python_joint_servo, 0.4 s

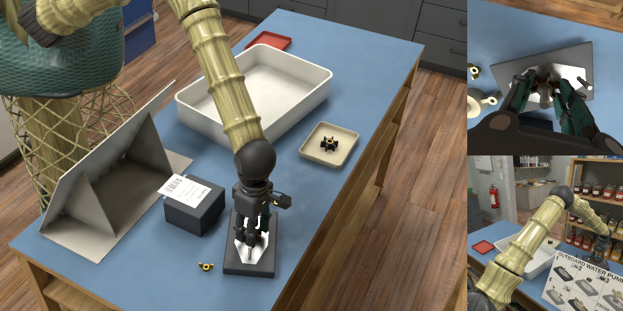R joints 125 17 -38 78 28 -52 -27, 733 -705 57, 0 1 -100, -46 -89 -1, 45. Torso joints 579. Base. Camera 799 -1484 989, -11 74 -67, 99 14 0
arm.servo_j([2.182, 0.301, -0.658, 1.369, 0.497, -0.899, -0.476])
arm.gripper.move(0.045)
torso.move(0.579)
base.move(0.000, 0.000, 0.000)

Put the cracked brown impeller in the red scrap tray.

arm.servo_j([2.190, 0.291, -0.674, 1.370, 0.507, -0.915, -0.482])
arm.gripper.move(0.035)
torso.move(0.580)
